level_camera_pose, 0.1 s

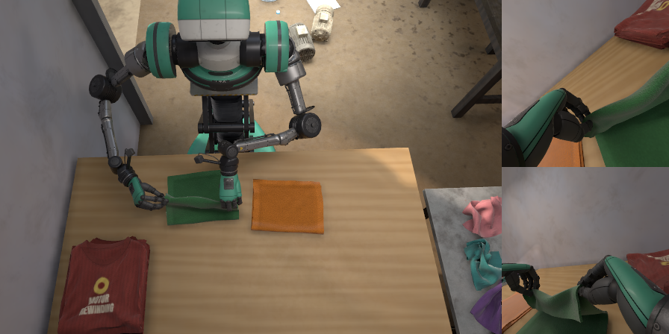R -310 1236 408, 88 43 -18, 2 -42 -91, 0, tips 15 41 125, 23 53 126, 4 51 126, -13 47 122, -27 49 109. L -87 1268 410, 0 99 -13, -4 13 99, 2, tips 16 -41 123, 21 -58 125, 4 -57 125, -13 -53 122, -28 -55 110. Base. Camera 2176, 0 92 40, 100 0 0
R422809352588543482502458409000t500500500i500500500m500500500r500500500l500500500 L478817352500599487496513599002t500500500i500500500m500500500r500500500l500500500 B500500500

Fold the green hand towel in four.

R423806347589541480493467406000t501517494i498488496m500495498 L478815348500599485497515599000t499491497i500508497m500502499r500499500l500499500
